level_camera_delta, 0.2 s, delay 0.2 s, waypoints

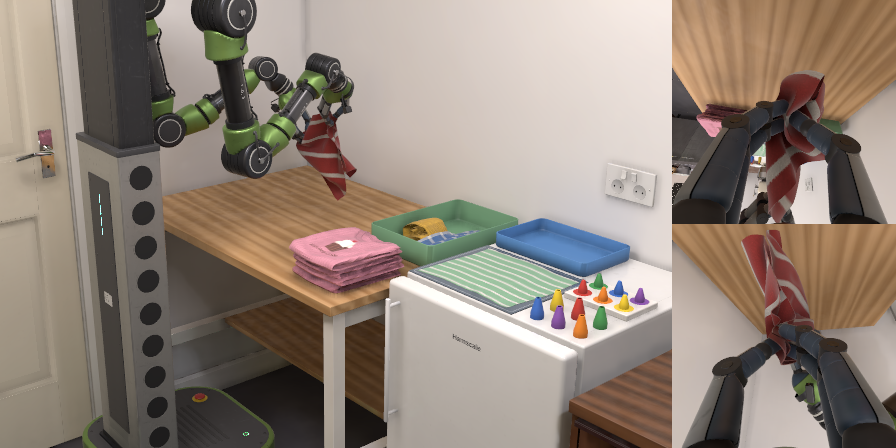R -17 624 2733, -19 81 56, -88 11 -46, 0, tips 0 -8 145, 12 3 147, -12 3 147. L -103 700 2816, 30 90 -31, 70 2 71, 0, tips 0 13 145, 12 -3 147, -12 -4 147. Base. Camera 956, 0 33 94, 100 0 0

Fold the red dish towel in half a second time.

R503485502499501493500t500533478i500473483m500473483 L502507501497499498500t500467480i500528483m500526485 B500500500
